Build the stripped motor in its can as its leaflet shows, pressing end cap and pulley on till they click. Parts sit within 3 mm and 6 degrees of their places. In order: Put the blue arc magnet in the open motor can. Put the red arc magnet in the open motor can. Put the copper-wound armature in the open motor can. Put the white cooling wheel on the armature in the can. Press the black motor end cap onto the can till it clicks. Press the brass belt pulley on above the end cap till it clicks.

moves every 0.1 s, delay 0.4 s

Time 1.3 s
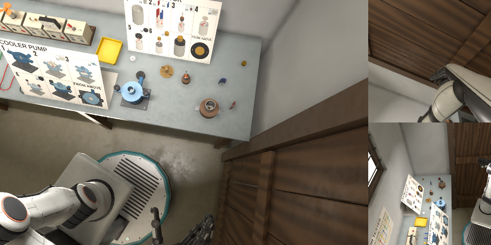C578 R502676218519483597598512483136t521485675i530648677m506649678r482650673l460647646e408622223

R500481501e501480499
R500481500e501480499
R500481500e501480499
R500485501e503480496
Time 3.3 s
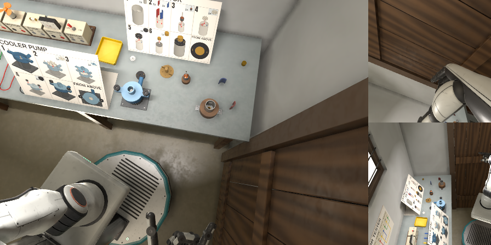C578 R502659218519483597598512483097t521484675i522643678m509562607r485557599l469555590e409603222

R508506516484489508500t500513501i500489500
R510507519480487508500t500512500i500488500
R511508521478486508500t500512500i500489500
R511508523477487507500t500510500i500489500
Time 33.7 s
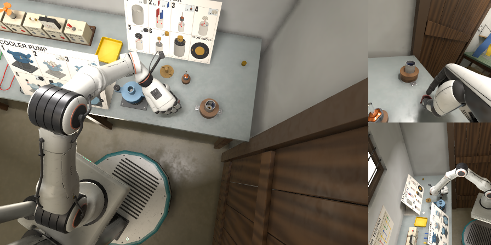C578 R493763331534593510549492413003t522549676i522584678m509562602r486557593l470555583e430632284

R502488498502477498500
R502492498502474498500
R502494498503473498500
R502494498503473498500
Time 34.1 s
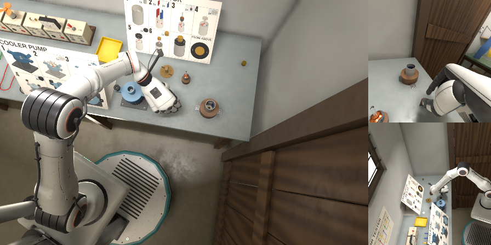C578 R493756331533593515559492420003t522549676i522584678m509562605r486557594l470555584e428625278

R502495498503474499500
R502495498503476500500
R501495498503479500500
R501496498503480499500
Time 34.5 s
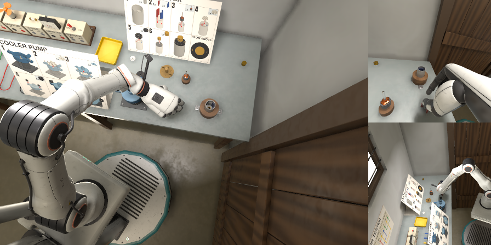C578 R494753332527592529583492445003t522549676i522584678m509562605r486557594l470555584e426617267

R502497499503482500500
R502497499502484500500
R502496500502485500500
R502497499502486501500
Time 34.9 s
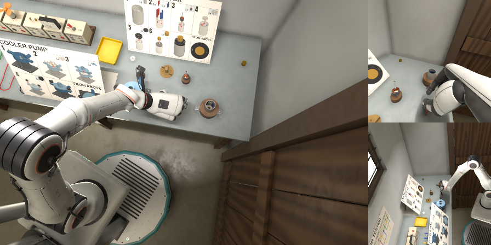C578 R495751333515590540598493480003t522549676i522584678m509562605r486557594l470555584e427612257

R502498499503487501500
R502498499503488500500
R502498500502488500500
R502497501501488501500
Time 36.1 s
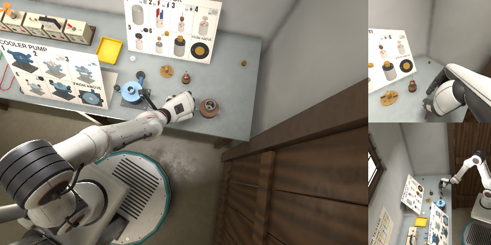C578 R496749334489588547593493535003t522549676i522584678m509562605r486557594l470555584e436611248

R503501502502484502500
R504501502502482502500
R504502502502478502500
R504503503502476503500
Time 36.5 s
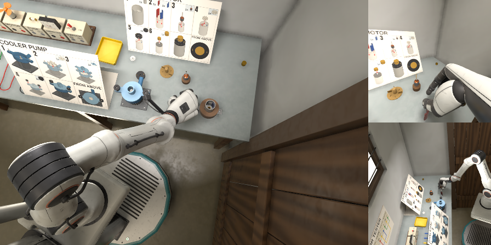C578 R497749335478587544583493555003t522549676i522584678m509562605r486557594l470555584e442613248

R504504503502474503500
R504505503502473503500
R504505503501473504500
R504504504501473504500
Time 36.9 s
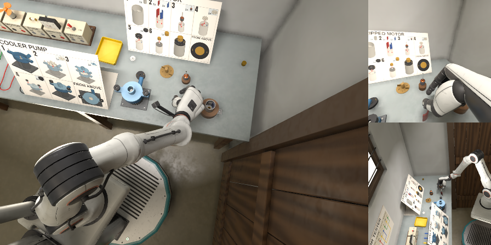C578 R498750336462585536562494578003t522549676i522584678m509562605r486557594l470555584e452619249

R504505504501472503500
R503505504501472503500
R502505504500473504500
R501505504500476503500
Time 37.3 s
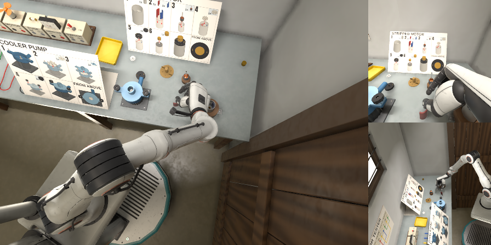C578 R499752337447583519526495596003t522549676i522584678m509562605r486557594l470555584e466631254

R500504503500481502500
R500502502500487502500
R500501501500493501500
hold
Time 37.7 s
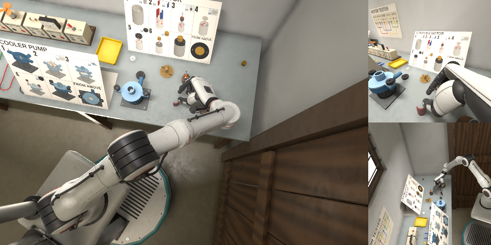C578 R499754337441581498490496599003t522549676i522584678m509562605r486557594l470555584e475648263

hold
hold
hold
hold
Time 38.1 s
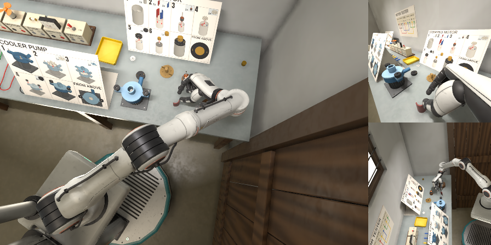C578 R500756338441580487473496596003t522549676i522584678m509562605r486557594l470555584e477655266

hold
R498499500
R498499501
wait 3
R497499494500496501500
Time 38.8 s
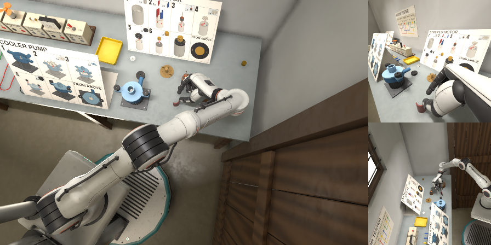C578 R499756338441580488474495596003t522549676i522584678m509562605r486557594l470555584e477655266

R494500488500493501500
R493503485500491500500
R493505486500491500500
R495509491500494500500
R497511497
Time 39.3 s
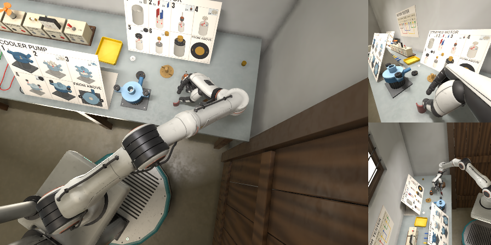C578 R498756336441579485468495595003t522549676i522584678m509562605r486557594l470555584e477656266

R499511499
R499509500
R499506499
hold
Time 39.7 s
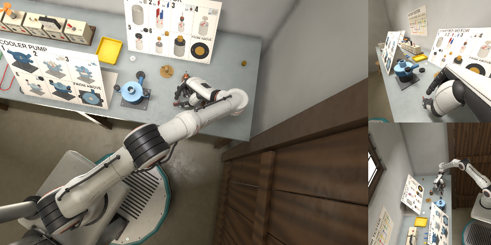C578 R497759332443580480460495592003t522549676i522584678m509562605r486557594l470555584e478658267

hold
hold
Rt500504500i501495500
hold
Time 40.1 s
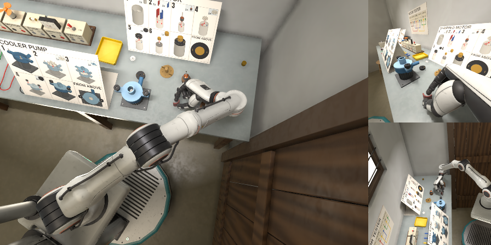C578 R497763332443580479460495592003t522549676i522584678m509562605r486557594l470555584e479660268

Ri501495500
Rt499503500i500495500
Rt499503500i500495500
Rt500503501i501495500
Rt501504499i501494498
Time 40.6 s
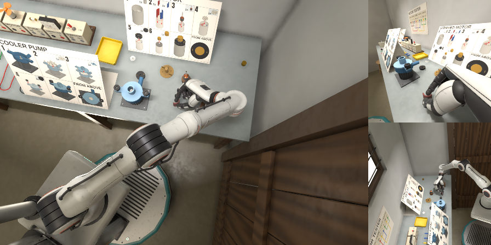C578 R497763332443580479460495592000t522552676i523580678m509562605r486557594l470555584e479660268

Rt502516494i503482493m500500497r500500497l500501497
Rt503528488i505472487m500499495r500500496l501501496
Rt503531486i506470485r500500496
Rt504531487i506469485m500500495r500500496l501501496
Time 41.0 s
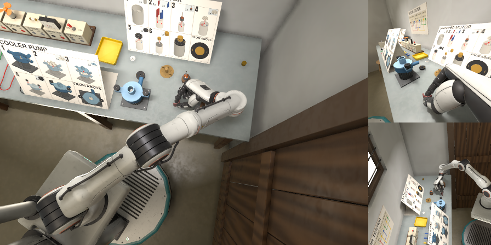C578 R497762332443580479460495592000t521554677i523576679m509562605r486557594l470555584e479660268

Rm500500495r500500496
Rr500501496l500501497
Rm500500496r500501496l500501497
Rm500500496r500501496l500501497
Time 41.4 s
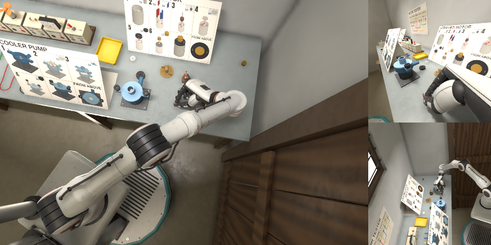C578 R497763332443580479460495592000t521556676i523574678m509561600r486557589l470557580e479660268

R500494499500501500500
R500485499500502500500m500501497r499501497l500501497
R502478498500507500500
R505475496500516500500m500502498r499502498
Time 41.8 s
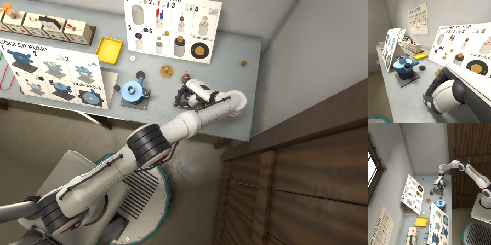C578 R497763332443580479460495592000t521556676i524574678m509561595r486558584l470558576e479660268

R508475494500523500500
R508477493501526500500m500501498r500502499
R508478494500526500500
R508478494500526500500
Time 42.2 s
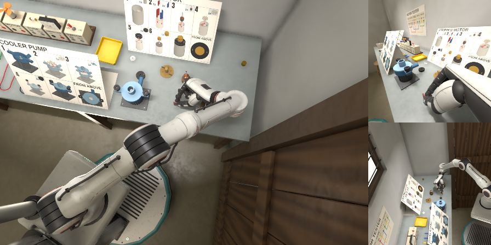C578 R497756332442580484468495595000t521556676i524574678m509562591r486559581l469559573e477651263

R507479494500526499500
R507480493500527499500
R508481493500526500500
R508482493500526500500
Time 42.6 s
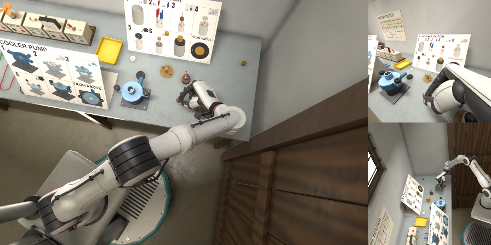C578 R502745330440579511511495599000t521556676i524574678m509564589r486561580l469559572e470634253

R509484494499526499500
R510486494499526499500
R511488494499525499500
R512491493500526499500
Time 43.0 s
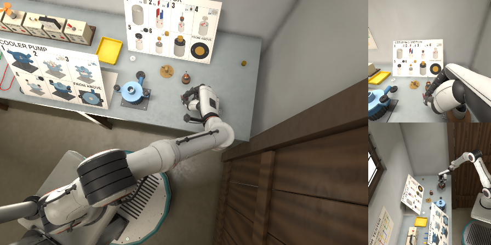C578 R506738329447579531545495589000t521556676i524574678m509564589r486561580l469559572e458621244

R514494493500526499500
R515497494499525499500
R514499495499523499500
R512501496499520499500
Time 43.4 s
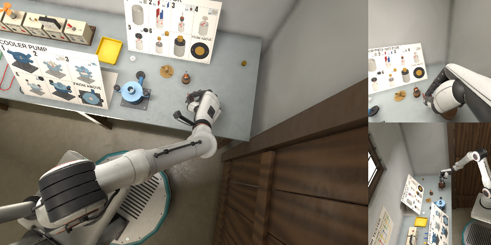C578 R512732327464579549577495564000t521556676i524574678m509564589r486561580l469559572e446612239

R511502497499517500500
R509501498500514499500
R508501498500513499500
R507501499500512499500
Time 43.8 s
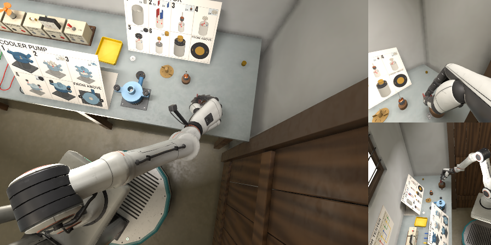C578 R520732324486579559596496529000t521556676i524574678m509564589r486561580l469559572e439609238

R507501499500511499500
R506502499499510499500
R506502499499510499500
R506503500500510499500
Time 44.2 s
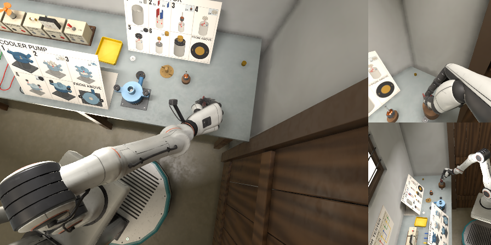C578 R524733323498579561600496509000t521556676i524574678m509564589r486561580l469559572e437609239

R507503499500510499500
R507503499500510499500
R507503499499511499500t506531487i506470486
R507504499499512499500
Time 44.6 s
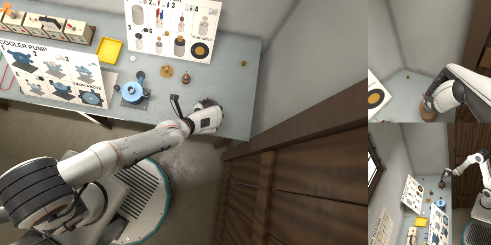C578 R527735322507579560600496493000t521556676i524574678m509564589r486561580l469559572e437609242

R506504499500511500500
R505503499500508499500
R503502499499505499500
hold
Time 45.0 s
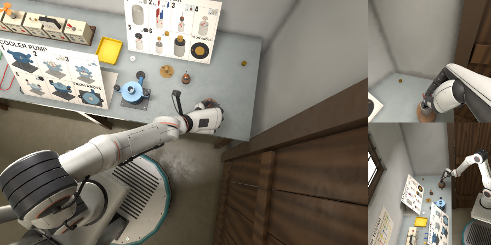C578 R530736322516579559598496479000t522556676i523574678m509564589r486561580l469559572e437611245

hold
hold
hold
hold
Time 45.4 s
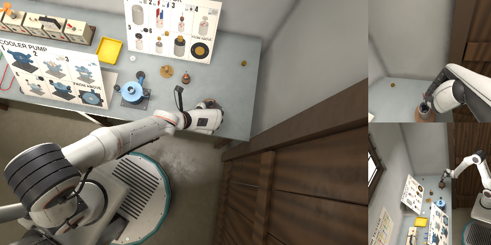C578 R532738321522580556595496469000t522556676i523574678m509564589r486561580l469559572e438611247

R498499503501498502500
R497500507501497504500
R497503508501497506500
R498505506501497506500
R499503502
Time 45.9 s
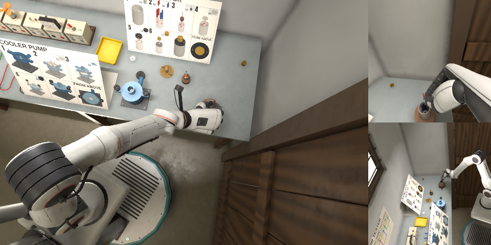C578 R532738322521580557595497470000t522556676i523574678m509564589r486561580l469559572e438611247

R499499500501499501500
R499499499
hold
hold
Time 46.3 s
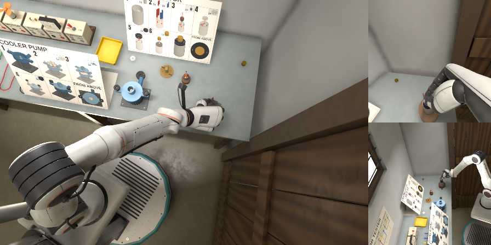C578 R531740325513580558596504474000t522556676i523574678m509564589r486561580l469559572e439612248

hold
hold
R499499498
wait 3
R500500500
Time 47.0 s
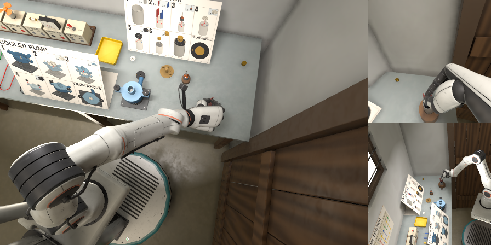C578 R531740325512580559597504474000t522556676i523574678m509564589r486561580l469559572e440612247

R500502500500500501500
R499504499
R499504499500500501500
R499504499500500501500
R499503500500500502500
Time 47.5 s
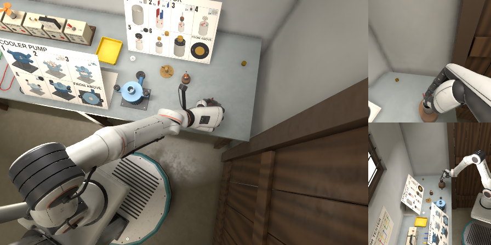C578 R531740325512580559597504474000t522556676i523574678m509564589r486561580l469559572e440612248

R499503499
hold
R499499499
hold
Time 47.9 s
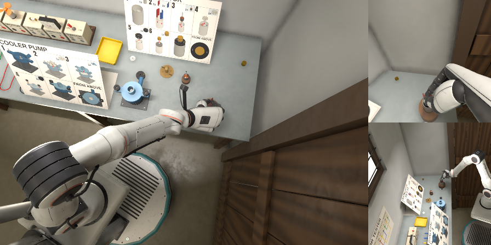C578 R531743325510580559596507474000t522556676i523574678m509564589r486561580l469559572e441613248

hold
R496501500
R493503501
R492505500
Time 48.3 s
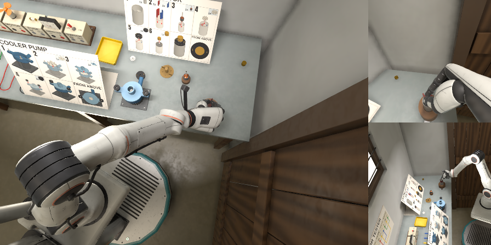C578 R531743325510580559596507474000t522556676i523574678m509564589r486561580l469559572e441613248

R494505500
R497503500
hold
hold
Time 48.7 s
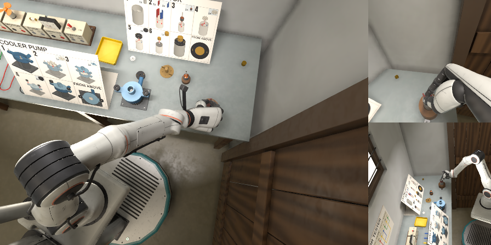C578 R529744325510580559596507474000t522556676i523574678m509564589r486561580l469559572e441613249

hold
R499500499
R499501499
R499501499
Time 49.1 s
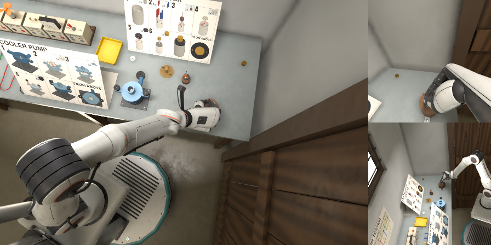C578 R528745325510580559596507474000t521556676i523574678m509564589r486561580l469559572e441613250

R499501499
R499502499
R499502499
R499502500
R499502500
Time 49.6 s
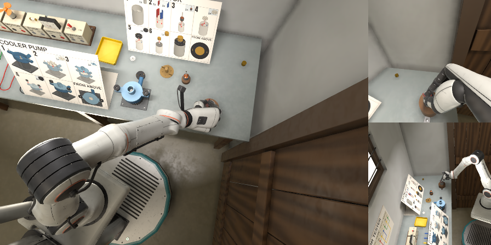C578 R528746325510580559596507474000t521556676i523574678m509564589r486561580l469559572e442614250

R499502499
R499502499501500501500
R499502499
R500502499500500499500
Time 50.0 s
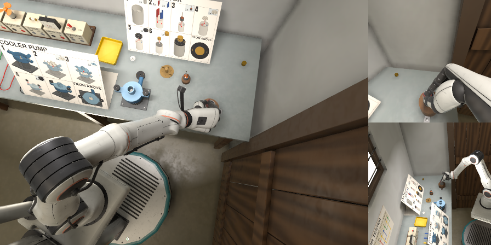C578 R528748325510580559596507474000t521556676i523574678m509564589r486561580l469559572e442614251

R499502499
R498502500500500499500
R499501500500500498500
R499501500500500498500
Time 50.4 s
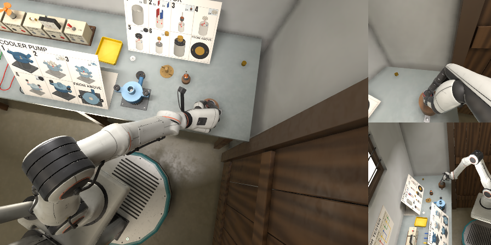C578 R528749325510580559596507474000t521556676i523574678m509564589r486561580l469559572e443615251

R499502500500500498500
R499502499
R499502499499500498500
R499501500
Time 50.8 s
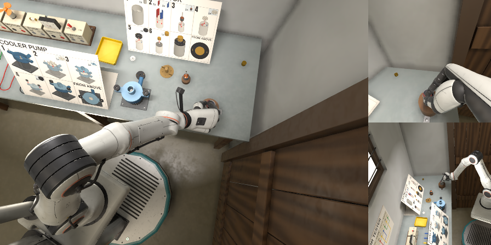C578 R528750325512580559596505474000t521556676i523574678m509564589r486561580l469559572e444615252

R498502500500500498500
R499503499
R499504499500500499500
R499504500500500499500
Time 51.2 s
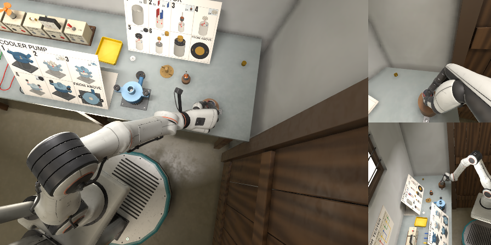C578 R528751325514580558597502474000t521556676i523574678m509564589r486561580l469559572e444616253

R499499499500500500500
hold
R500499500
hold
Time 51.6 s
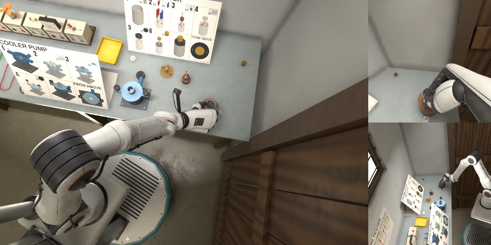C578 R528752325515580558597500474000t522556676i523574678m509564589r486561580l469559572e445617255

hold
hold
Rt506528489i505473488
Rt502513496i502487496
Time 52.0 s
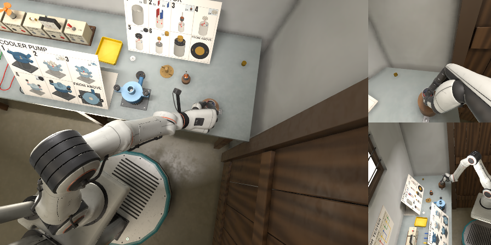C578 R528752325515580558597501474000t522556676i523574678m509564589r486561580l469559572e445617254

Rt500499500i500501500
hold
Rt500498499i500501499
Rt500498500i500501500
Rt500497500i499503500
Rt500494501i499508500m500499507r500499502l501498505
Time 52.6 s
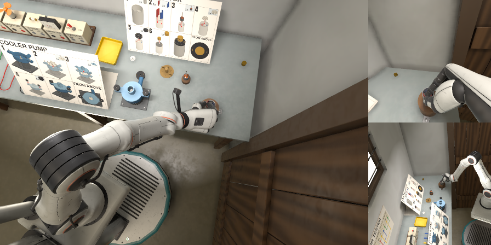C578 R528752325515580558597501474000t521554676i523577679m509564589r486561580l469559572e445617254

Rt500496500m500499506r500497509l500498504
Rt500498500i499505500m499499511r500498506l501497508
Ri500501500m499500506
Rm499502505r500500503l500500504
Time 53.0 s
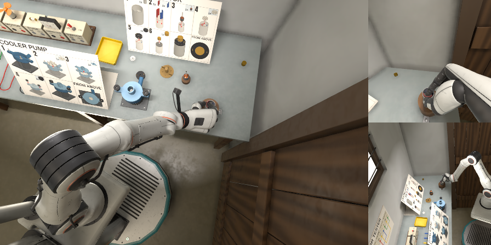C578 R528752325515580558597501474000t521552676i523578678m509564589r486561580l469559572e445617254

Rm500500503l500500503
Rm500500503r500500503
Rr500500503l501500502
Rm500500502r500500503l501500502
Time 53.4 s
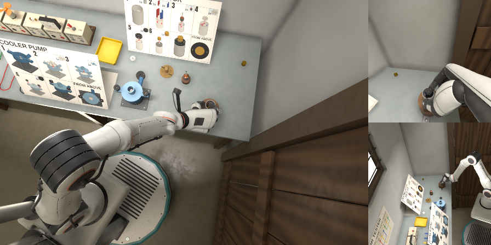C578 R528752325515580558597501474004t521548676i522585678m509562600r486558587l470556581e445617254

R499493500m500499502
R498485501r500499502
R490484510503500499500
R479489523506500497500
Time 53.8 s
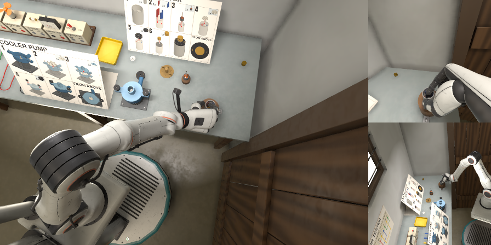C578 R528752325515580558597501474004t521548676i523585678m509563604r486558592l470556584e445617254

R471496533507500496500
R467500537508500497500
R467502537509500497500
R469501536509500496500
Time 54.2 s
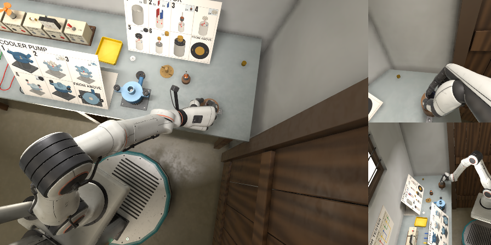C578 R522746332517576562597499474003t521549676i523584678m509562605r486557594l470556585e440615254

R475501529508500497500
R482500520506499498500
R491499510
R496499503
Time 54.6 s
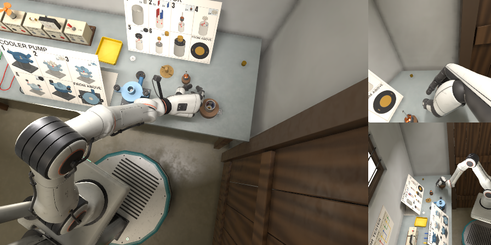C578 R510746347521568570596498473003t521549676i523584678m509562605r486557594l470556585e436618264

hold
hold
hold
R498501504
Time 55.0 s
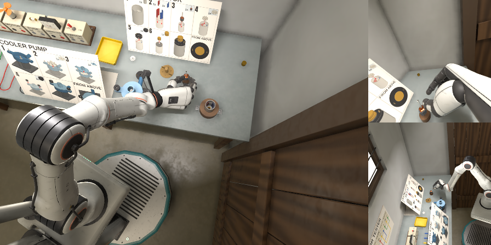C578 R505746353522564573596497473003t521549676i523584678m509562605r486557594l470556585e434620268

R495503509
R495505514501499501500
R496506515
R499506513
R501503508
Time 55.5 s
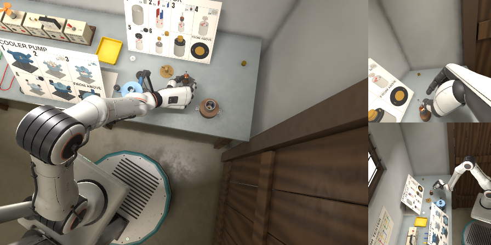C578 R504747355522564573596497474003t521549676i523584678m509562605r486557594l470556585e434621269

R501501504
hold
hold
hold
